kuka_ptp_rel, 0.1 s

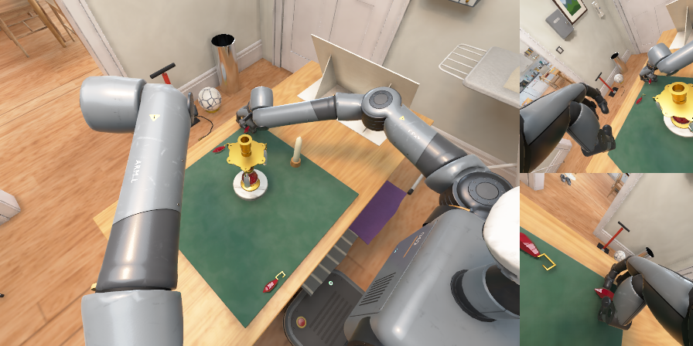R joints 85 43 -96 63 76 -51 55, 770 -201 14, -11 -2 -99, 99 -13 -10, 5, tips 17 30 107, 25 58 109, 6 44 71, -13 40 62. L joints 132 66 -109 90 122 -56 14, 642 131 347, 1 -1 -100, -87 50 -1, 10, tips 17 -28 108, 26 -65 109, 6 -44 75, -13 -40 66. Torso joints 583. Camera 240 243 762, 39 -37 -84, -72 -70 -3

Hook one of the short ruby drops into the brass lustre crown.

R: GRIP(0.0)
R: SET_middle({middle_x 0.0, middle_y 0.0, middle_z -1.8})
R: SET_ring({ring_x 0.0, ring_y 0.0, ring_z -1.4})
L: GRIP(10.6)
